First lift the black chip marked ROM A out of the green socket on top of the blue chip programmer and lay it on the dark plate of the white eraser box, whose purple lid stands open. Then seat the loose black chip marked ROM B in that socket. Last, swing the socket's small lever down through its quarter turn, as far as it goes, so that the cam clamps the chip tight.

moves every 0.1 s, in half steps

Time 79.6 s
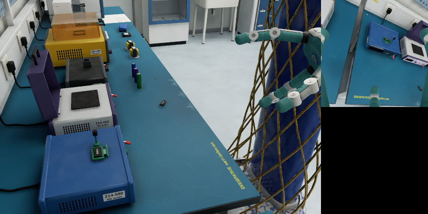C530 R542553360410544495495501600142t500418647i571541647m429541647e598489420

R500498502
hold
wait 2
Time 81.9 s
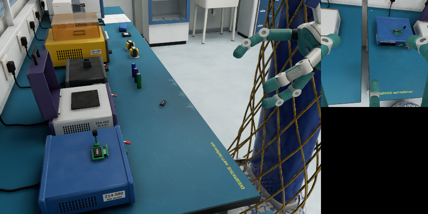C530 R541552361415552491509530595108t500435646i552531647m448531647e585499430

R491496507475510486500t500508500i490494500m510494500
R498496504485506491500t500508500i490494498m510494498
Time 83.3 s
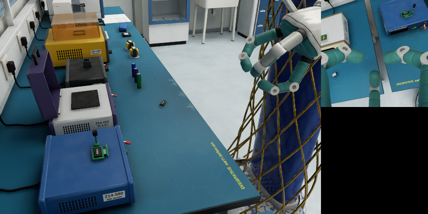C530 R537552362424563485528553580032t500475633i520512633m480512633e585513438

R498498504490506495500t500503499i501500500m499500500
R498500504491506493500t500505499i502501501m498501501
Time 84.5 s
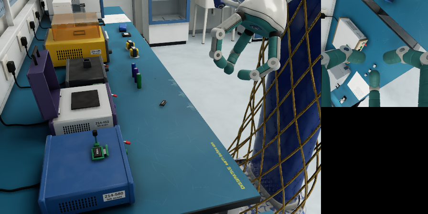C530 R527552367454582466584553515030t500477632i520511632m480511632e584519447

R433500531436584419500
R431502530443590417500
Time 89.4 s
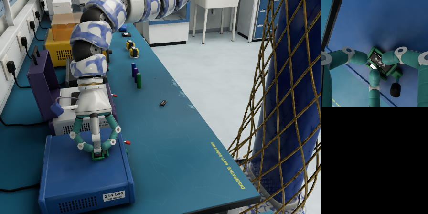C530 R459611387507590456478544587025t500480633i518510632m482510632e492540472

hold
hold
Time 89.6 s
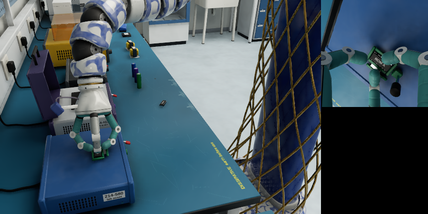C530 R459611387507590456478544587025t500480633i518510632m482510632e492540472

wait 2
R502502500
R502506500
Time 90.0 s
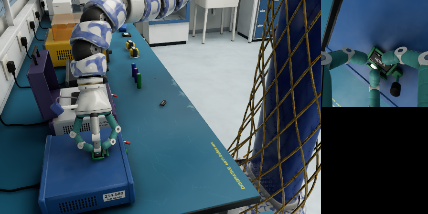C530 R459611387507590456478544587025t500480633i518510632m482510632e492540472

R502508500
R502508500
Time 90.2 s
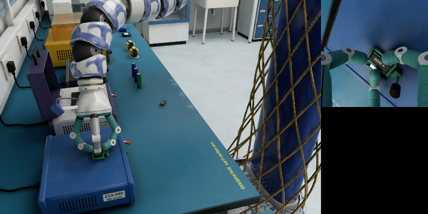C530 R459612387507590456478544587025t500480633i518510632m482510632e492540472

R502508500
R502508500
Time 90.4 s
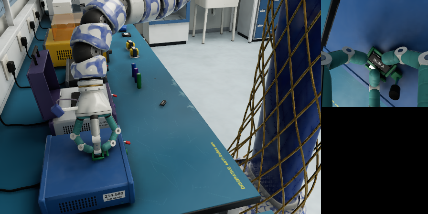C530 R459612387507590456478544587025t500480633i518510632m483510632e492540472

hold
R502498500m499501502
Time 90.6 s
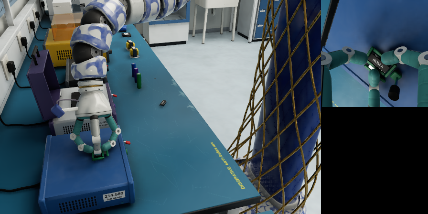C530 R459613387507590456478544587024t500480633i518510632m483509631e492541472

Ri500501501
Ri500501502
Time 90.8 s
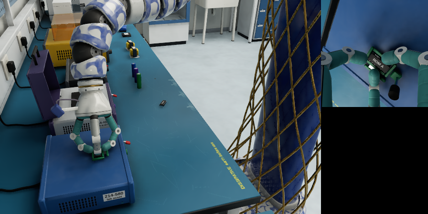C530 R459612387507590456478544587025t500480633i518510632m483509632e492540472

Ri500500501m499502502
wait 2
R502502500t500505500i495498500m504498501
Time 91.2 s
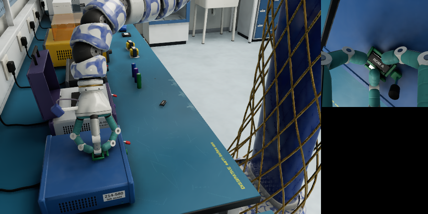C530 R459612387507590456478544587024t500480633i518510633m483510632e492540472

R502504500
Rt500505500i495498500m504498500
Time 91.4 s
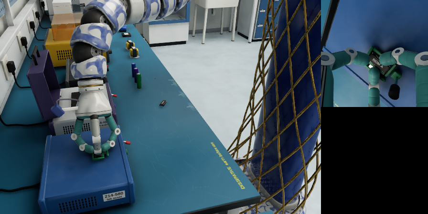C530 R459612387507590456478544587018t500483633i515508633m485508633e492541472

Rt500504500i496498500m505498500
Rt500504500i500501500m501501500
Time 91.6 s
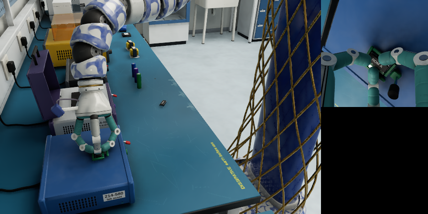C530 R459612387507590456478544587015t500486633i514507633m485506633e492541472

Rt500504500i500501500
Rt500504500
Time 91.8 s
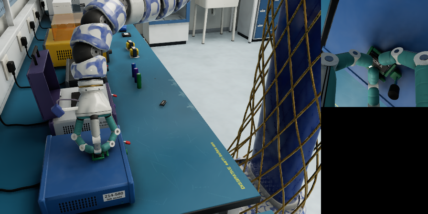C530 R459612387507590456478544587013t500489633i515507633m485506632e492541472

Rt500504500
Rt500505500i500501500
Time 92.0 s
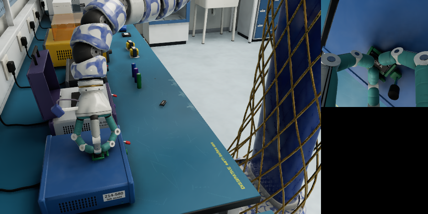C530 R459612387507590456478544587012t500491633i515507632m485507632e492541472

Rt500505500
Rt500500499i498500499m502501499
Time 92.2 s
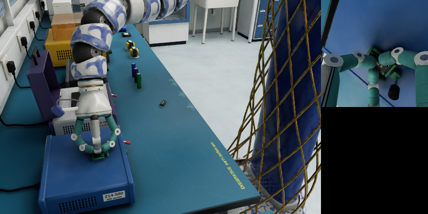C530 R459613387507590456478544587010t500494633i515507632m485507632e492541472

Rt500500498i495498498m505499498
Rt500501497i494498497m506498497
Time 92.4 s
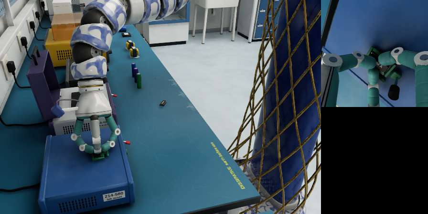C530 R459613387507590456478544587010t500494631i515507632m485506632e492541472

R502494498t500502498i494498497
R502484498
